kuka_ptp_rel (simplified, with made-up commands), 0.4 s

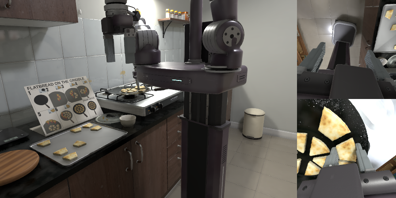R joints 123 75 -18 85 -12 38 2, -241 -595 164, -12 6 -99, -90 42 13, 42. L joints -32 3 18 103 0 55 32, 348 5 426, 0 0 -100, 0 -100 0, 94. Torso joints 877. Base. Camera 709 532 464, -64 -72 -26, -74 67 -4

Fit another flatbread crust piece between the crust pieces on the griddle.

R: PTP_REL {A1 0.11, A2 0.96, A3 0.21, A4 -0.95, A5 0.04, A6 -0.22, A7 -0.40}
R: GRIP(51.8)
